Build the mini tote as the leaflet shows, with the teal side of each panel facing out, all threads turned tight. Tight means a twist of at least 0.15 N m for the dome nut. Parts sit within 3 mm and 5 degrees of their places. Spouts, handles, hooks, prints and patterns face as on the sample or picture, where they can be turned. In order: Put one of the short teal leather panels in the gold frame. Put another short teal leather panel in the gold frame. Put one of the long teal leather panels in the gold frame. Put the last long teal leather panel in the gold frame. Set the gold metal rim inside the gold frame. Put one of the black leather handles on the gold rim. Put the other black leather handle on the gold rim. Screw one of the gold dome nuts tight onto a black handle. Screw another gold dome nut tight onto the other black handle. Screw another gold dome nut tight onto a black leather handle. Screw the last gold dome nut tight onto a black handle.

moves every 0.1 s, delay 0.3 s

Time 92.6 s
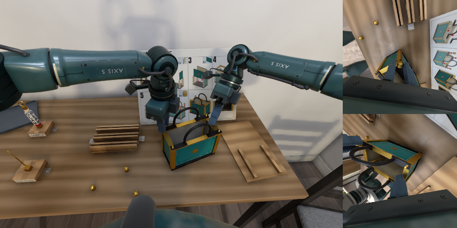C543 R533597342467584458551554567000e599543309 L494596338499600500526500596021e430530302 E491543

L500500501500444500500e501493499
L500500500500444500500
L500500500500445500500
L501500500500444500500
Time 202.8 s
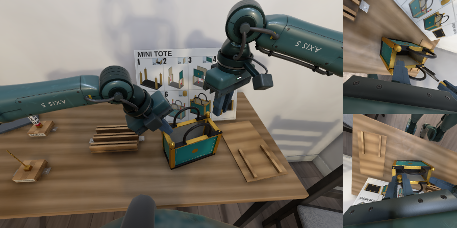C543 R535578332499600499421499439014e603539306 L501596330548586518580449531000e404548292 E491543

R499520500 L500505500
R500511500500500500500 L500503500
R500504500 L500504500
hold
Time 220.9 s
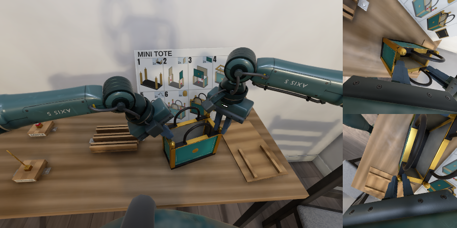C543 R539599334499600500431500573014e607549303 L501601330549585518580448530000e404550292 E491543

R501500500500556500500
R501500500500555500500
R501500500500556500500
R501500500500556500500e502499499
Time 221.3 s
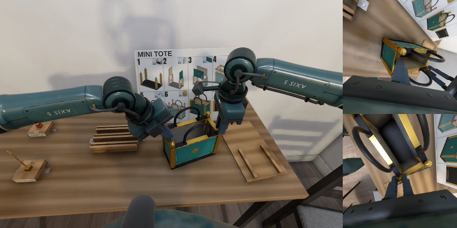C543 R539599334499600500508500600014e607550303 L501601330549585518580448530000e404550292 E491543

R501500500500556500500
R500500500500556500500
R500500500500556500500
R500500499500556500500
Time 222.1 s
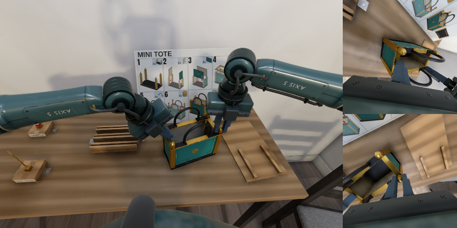C543 R539596335499600500598501483014e606548303 L500598330549585518580448530000e403547292 E491543

R499500500500556500500
R499500500500556500500
R499500500500552500500e500501500
R499500501500532500500
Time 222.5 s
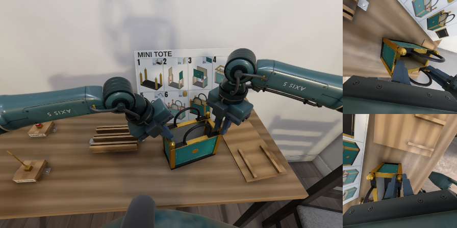C543 R539596335499600500553500415014e606549303 L500598330549585518580448530000e403547292 E491543

R499500501500511500500
hold
hold
R499500500500500500510
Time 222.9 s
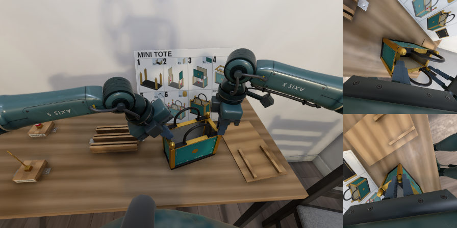C543 R539596335500600500486500401014e606550303 L500598330549585518580448530000e403547292 E491543

R499500500500500500507
hold
hold
R501501501500496500500
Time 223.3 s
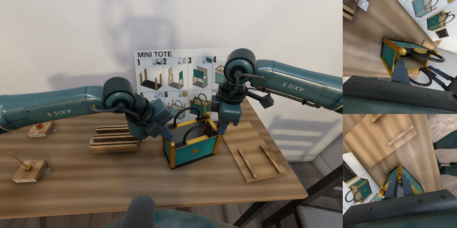C543 R538596335500600500484500401019e606550303 L500598330549585519580448531000e403547292 E491543

R501501501500476500500
R500500500500456500500
R500500500500446500500
R500500500500445500500
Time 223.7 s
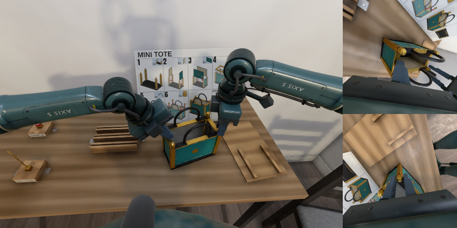C543 R538596335500600500487500401021e606550303 L500598330549585519580448531000e403547292 E491543

R500500501500444500500
R500500501500444500500e501496500
R500500500500444500500
R500500500500444500500
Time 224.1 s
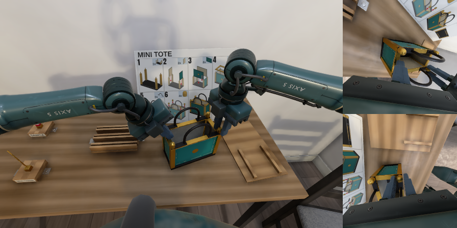C543 R539596335499600500556500417021e606549303 L500598330549585519580448531000e403547292 E491543

R500500501500444500500
R500501501500444500500
R500501500500444500500
R500500500500444500500e499496501
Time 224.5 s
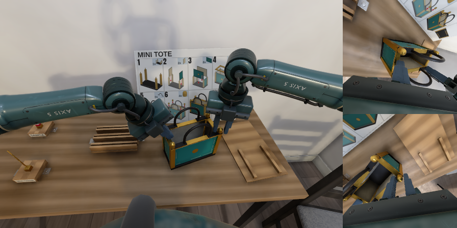C543 R539596334499600500599501486021e606548303 L500598330549585519580448531000e403547292 E491543

R500500500500444500500
R500500500500444500500
R500500500500444500500
R500500501500444500500
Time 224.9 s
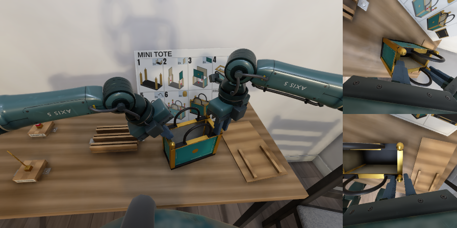C543 R539596335499600500569501572021e606547303 L500598330549585519580448531000e403547292 E491543

R500500501500444500500
R500500501500444500500
R500500500500444500500e499496501
R500501500500444500500
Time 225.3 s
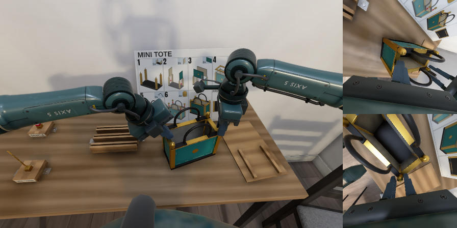C543 R539596335499600500504500600021e606547303 L500598330549585519580448531000e403547292 E491543

R500501500500444500500
R500500500500444500500
R500500500500444500500
R500500501500444499500
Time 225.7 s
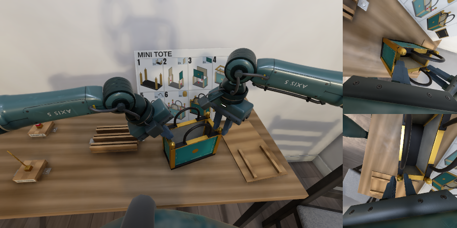C543 R539596335499600500429499570021e606546303 L500598330549585519580448531000e403547292 E491543

R500500501500444499500
R500500500500444500500
R500500500500444500500e501495500
R500501500500448500500
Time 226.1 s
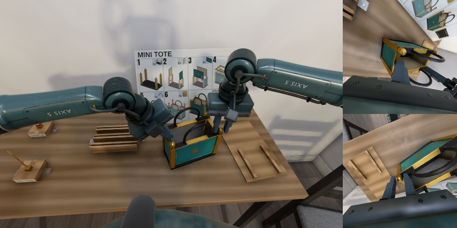C543 R539596335499600500400499494021e606546303 L500598330549585519580448531000e403547292 E491543

R500500501500468500500
R500500501500488500500
hold
hold
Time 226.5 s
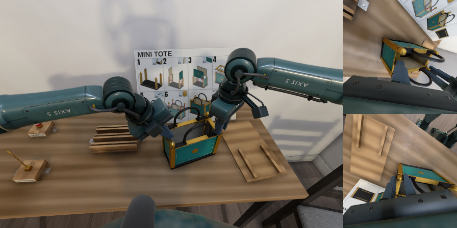C543 R538596335499600500436499423021e607544303 L500598330549585519580448531000e403547292 E491543

R500501500500500500479
hold
hold
hold
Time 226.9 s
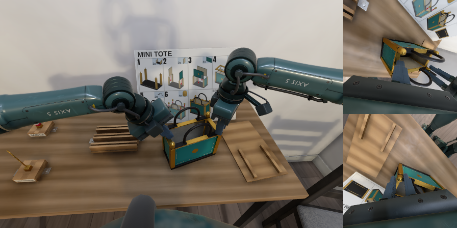C543 R539596335499600500445499417021e607544303 L500598330549585519580448531000e403547292 E491543

R500500501500504500500
R500500501500524500500
R500500501500544500500
R500500500500553500500
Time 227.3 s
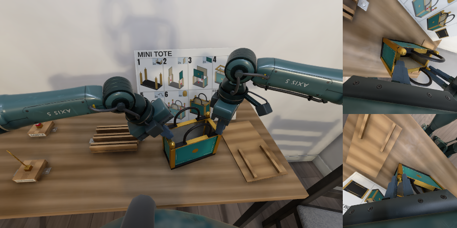C543 R538596335499600500444499417015e607544303 L500598330549585519580448531000e403547292 E491543

R500500500500556500500
R500500500500556500500
R500500500500556500500e500500500
R500500501500556500500
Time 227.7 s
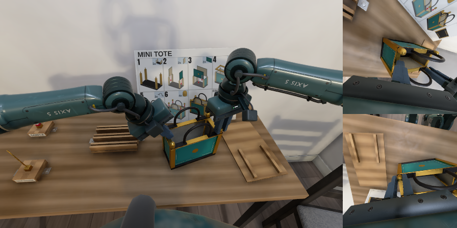C543 R538596335499600500406499467015e606545303 L500598330549585519580448531000e403547292 E491543

R500500501500555500500
R500500500500555500500
R500500500500556501500e501500499
R500500500500556501500
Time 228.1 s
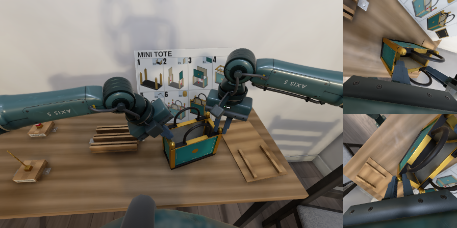C543 R538596335500600500412500548015e606546303 L500598330549585519580448531000e403547292 E491543

R500500500500556500500
R500500500500555500500
R500500500500556500500e502499499
R500500500500556500500
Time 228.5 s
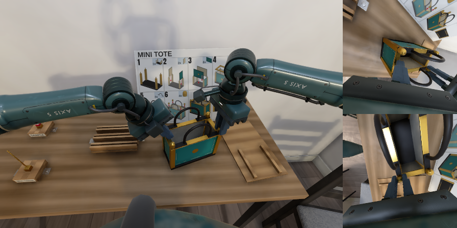C543 R539599334499600499477500597015e607549303 L501601330549585518580448530000e404550292 E491543

R500500500500557500500
R500500500500556500500
R500500500500556500500
R500500500500556500500
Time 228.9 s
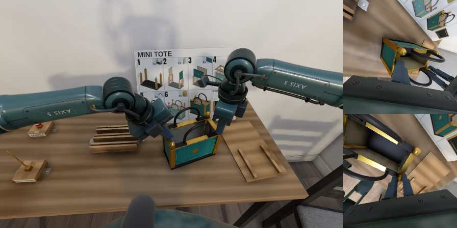C543 R538596335499600499556501583015e606546303 L500598330549585519580448531000e403547292 E491543

R500500500500556500500
R500500500500556500500e500499500
R500500500500556500500
R500500500500557500500
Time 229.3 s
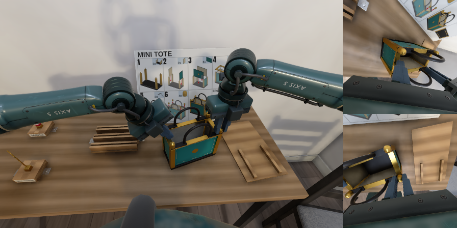C543 R539599334499600500599501513015e607551302 L501601330549585518580448530000e404550292 E491543

R500500500500557500500
R500500500500556500500
R500500500500556500500
R500500500500556500500e500501500
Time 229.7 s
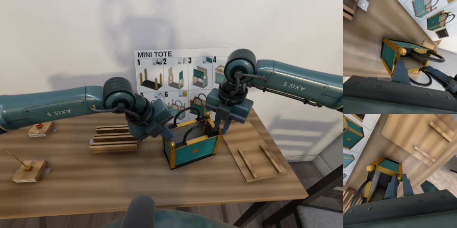C543 R539596335499600500576500435015e606548303 L500598330549585519580448530000e403547292 E491543

R500500500500552500500
R500500500500532500500
R500500500500511500500
hold
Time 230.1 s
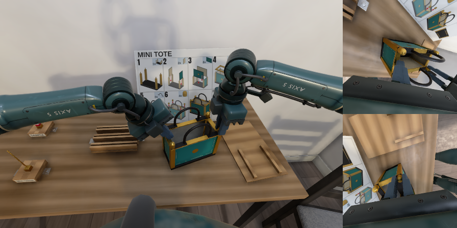C543 R539596335499600500503500400015e606549303 L500598330549585519580448530000e403547292 E491543

hold
R500500500500500500510
R500500501500500500507
hold
hold
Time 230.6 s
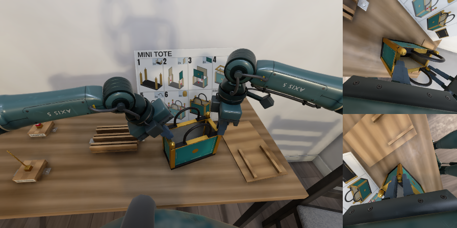C543 R539596335499600500485500401015e606550303 L500598330549585518580448530000e403547292 E491543

R500500500500496500500
R500501500500478500500
R500501500500458500500
R500500500500449500500
